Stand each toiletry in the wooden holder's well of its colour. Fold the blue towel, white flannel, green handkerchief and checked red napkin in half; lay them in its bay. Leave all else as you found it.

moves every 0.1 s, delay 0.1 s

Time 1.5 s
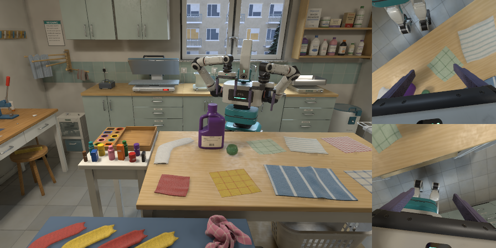C522 R576612678500600500410500543128e524559730 L621616604500600500590500457128e682565644

hold
R500498500 L500498500
R500493500e500493500 L500493500e500493500
R500486500e500485500 L500486500e500485500
R500480500e500480500 L500480500e500480500
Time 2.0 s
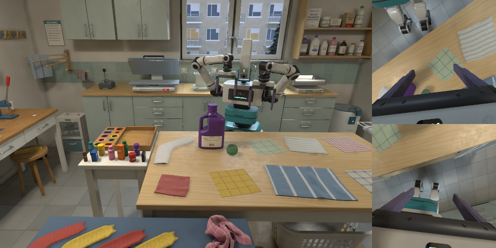C522 R576609678500600500410500543128e524558730 L621614604500600500590500457128e682564645

R500475500e501479500 L500475500e499479500
R500475500e501479500 L500475500e499479500
R500479500e500480500 L500479500e500480500
R500481500e500480500 L500481500e500480500
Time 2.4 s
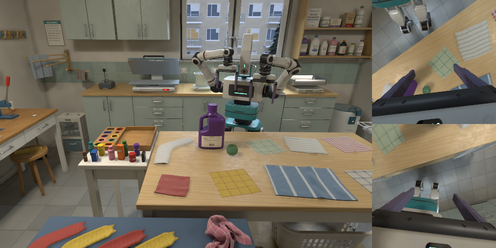C522 R576599678500600500410500543128e524549730 L621603604500600500591500457128e682554645

R500480500e500480500 L500480500e500480500
R500480500e500480500 L500480500e500480500
R500481500e500480500 L500481500e500480500
R500482500e500480500 L500482500e500480500
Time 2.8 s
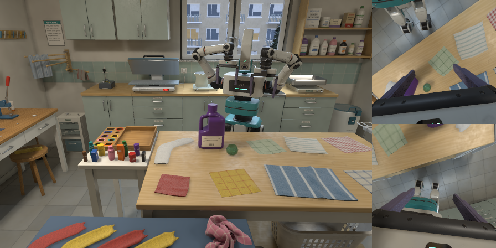C522 R576590678500600500410500543128e524540730 L621594604500600500590500457128e681545645

R500481500e500480500 L500481500e500480500
R500480500e500480500 L500480500e500480500
R500483500e499481500 L500483500e501481500
R500489500e498484500 L500489500e502484499
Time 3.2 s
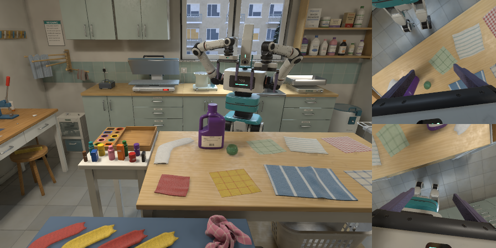C522 R576581678500600500410500543128e524531730 L621586604500600500590500457128e681536645

hold
hold
hold
hold
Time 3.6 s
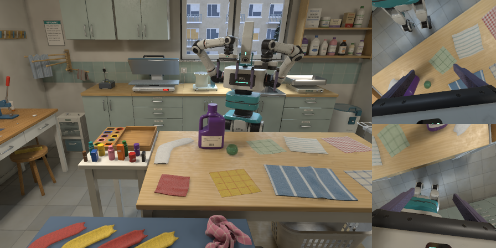C522 R576580678500600500410500543128e523527730 L621584604500600500590500457128e682532644

hold
L500499500
B500500495
B500500486
B500500477
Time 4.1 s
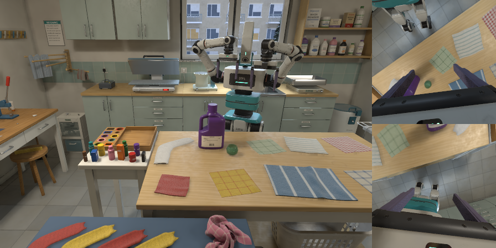C522 R576579679500600500410500544128e524527730 L620584604500600500590500456128e682532644

B500500469
L499500500 B500500460
B500500452
R499500501 B500500446
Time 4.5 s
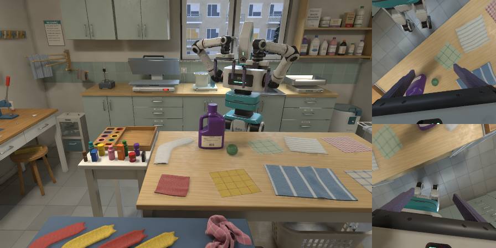C522 R570579685500600500415500553128e524527740 L605584605500600500585500447128e673532639

L499499501 B500500440
B500500434
B500500429
L499500500 B500500426
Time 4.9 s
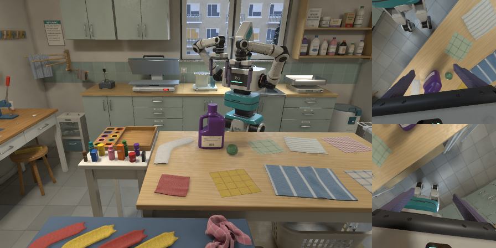C522 R561579697500600500427500569128e526527759 L580584612500600500573500432128e654532633

B500500423
B500500421
B500500421
B500500421
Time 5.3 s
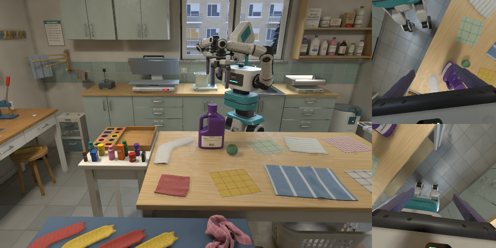C522 R554579714500600500446500584128e534527782 L552584627500600500554500416128e628532629

B500500423
B500500425
B500500429
B500500433
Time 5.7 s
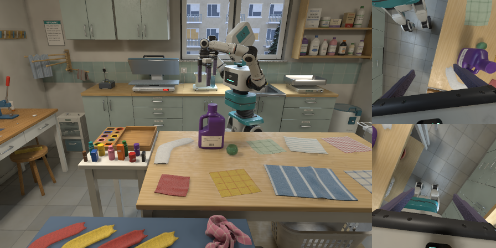C522 R551579732500600500467500594128e548527803 L528584648501600500533500406128e603532632

B500500438
B500500444
L501500499 B500500451
B500500459
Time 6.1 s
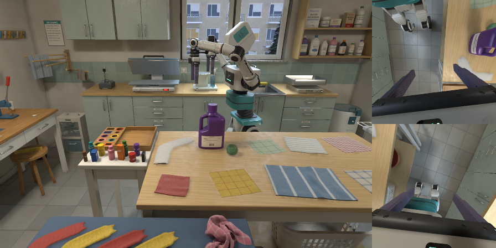C522 R551579746500600500485500599128e563527817 L514584668501600500515500401128e583532639

B500500467
B500500475
R500499499 B500500484
L500500499 B500500493
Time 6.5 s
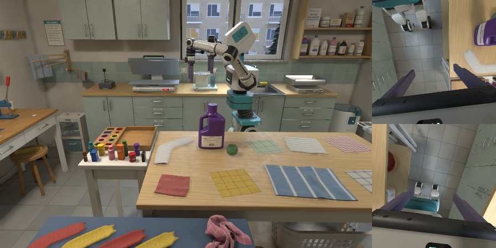C522 R553579753500600500495500600128e572527824 L508584678500600500505500400128e573532644

R500500499 B502500499
B508500501
B515500500
L498501500 B521500500
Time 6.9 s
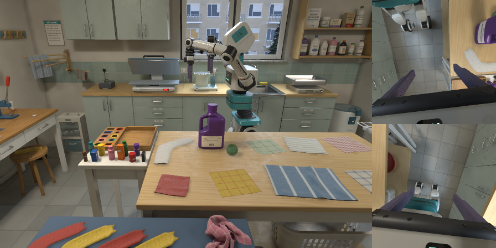C522 R551579753500600500495500600128e572527824 L506583679500600500505500400128e571532644

B527500500
B533500500
B539500500
B544500500
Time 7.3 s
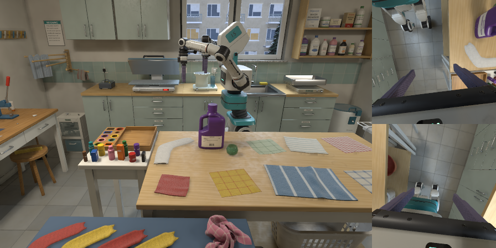C522 R538579752500600500495500600128e560527823 L493584678500600500505500400128e559532643

B549500499
B554500499
B558500500
B561500500
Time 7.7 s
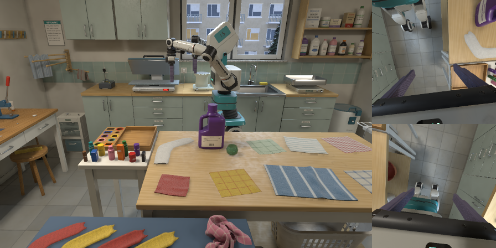C522 R515579751500600500496500600128e539527822 L470584677500600500505500400128e538532642

B564500500
B566500500
B568500500
B570500500
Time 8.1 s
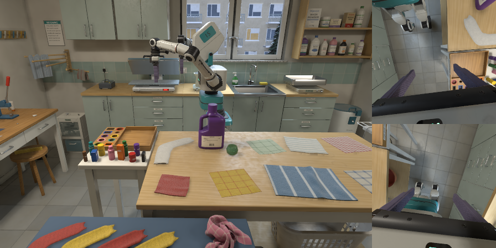C522 R486579750500600500495500600128e510527821 L441584676500600500505500400128e509532641

B571500500
B571500500
B571500500
B570500499
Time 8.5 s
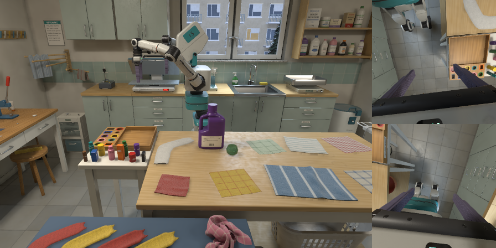C522 R454579749500600500495500600128e479527820 L409584674500600500505500400128e478532640

B568500499
B566500500
B563500500
B560500500
